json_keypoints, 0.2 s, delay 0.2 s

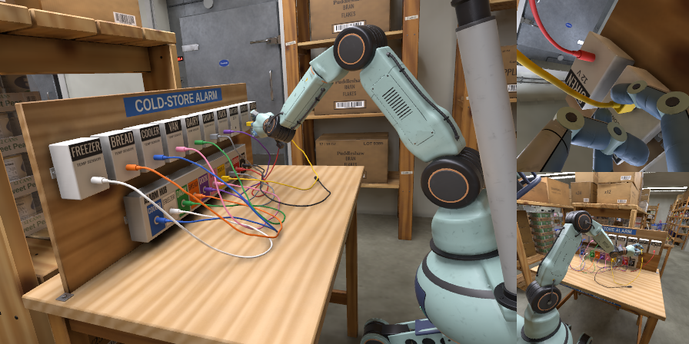R 593 -365 217, 63 -78 -1, 78 63 0, 26, tips 0 28 101, 15 9 145, -15 9 145. Base. Camera 106 854 371, 37 -89 -26, -93 -36 -8
{"arm": {"points": [517.9, -271.5, 218.2, 575.2, -379.4, 217.2, 611.1, -350.5, 217.2], "thumb": [0.0, 28.4, 101.3], "index": [14.7, 8.6, 144.6], "middle": [-15.3, 8.9, 144.7]}, "base": [0.0, 0.0, 0.000]}

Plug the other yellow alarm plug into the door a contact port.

{"arm": {"points": [518.0, -271.5, 218.1, 579.4, -376.1, 217.1, 607.0, -353.9, 217.1], "thumb": [0.0, 28.5, 102.7], "index": [7.4, 4.2, 140.4], "middle": [-7.4, 4.4, 140.2]}, "base": [-0.1, 0.0, 0.000]}
